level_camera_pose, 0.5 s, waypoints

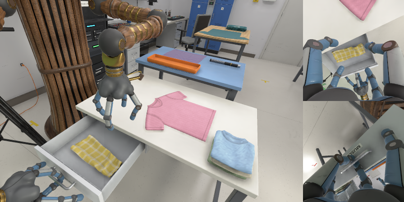R -317 606 314, 41 63 66, 33 -78 53, 0, tips 0 -8 178, 115 0 177, -2 5 175, -116 0 177. L -113 412 491, 0 100 -1, 99 -1 -17, 102, tips 0 60 179, 74 0 178, 0 -62 179, -74 0 178. Base. Camera 1231, 4 57 82, 100 -6 0
R421651329541563566533422553000t500500500i500500500m500500500r500500500 L472603373500600499599499483102t500500500i500500500m500500500r500500500 B500500500

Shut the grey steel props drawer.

R421651329541563566533422554000t500523483i500500499m502471477 L500599401501600499592500540103m500499499
